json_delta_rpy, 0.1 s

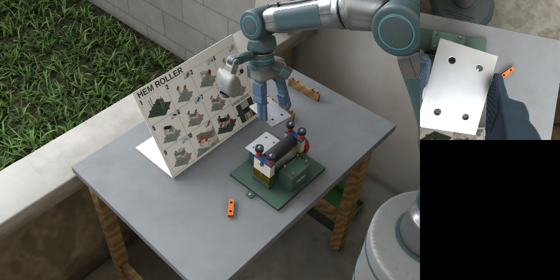R 508 128 294, -29 15 -95, 6 99 14, 66. Base. Camera -177 817 1189, 56 -42 -72, -62 -78 -3

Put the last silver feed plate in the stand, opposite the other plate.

{"arm": {"position": {"x": -9.9, "y": -14.3, "z": -9.2}, "rotation": {"roll": -0.3, "pitch": 0.1, "yaw": -9.1}, "grip": 0.62}}
